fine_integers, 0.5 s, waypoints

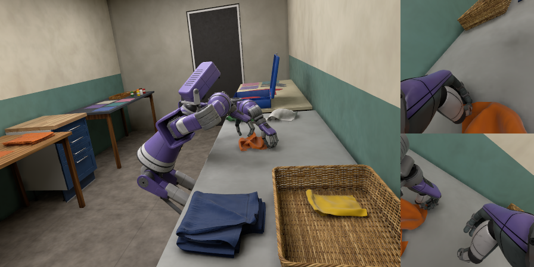R 443 -113 144, 0 1 -100, 99 -14 0, 35, tips 15 22 124, 21 72 125, 4 72 125, -13 73 121. L 564 32 12, 0 0 -100, -77 64 0, 1, tips 16 -44 119, 21 -58 123, 4 -62 123, -13 -63 122. Base. Camera 561 -1602 608, -23 93 -28, 97 20 -12
44267,-11259,14365,-23632,-20598,-46,3508,1509,2176,12424,2101,7183,12540,409,7186,12527,-1291,7252,12135,56424,3165,1205,13258,-28455,24,79,1640,-4445,11930,2089,-5824,12275,373,-6223,12308,-1257,-6290,12172,0,0,0

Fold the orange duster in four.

44291,-11250,14347,-23631,-20597,-41,3479,1549,2185,12424,2096,7132,12537,412,7183,12522,-1288,7216,12130,55974,3542,843,13250,-28439,-26,0,1732,-5125,11769,2095,-5317,12214,472,-5813,12317,-1257,-5891,12172,-3,-1,0
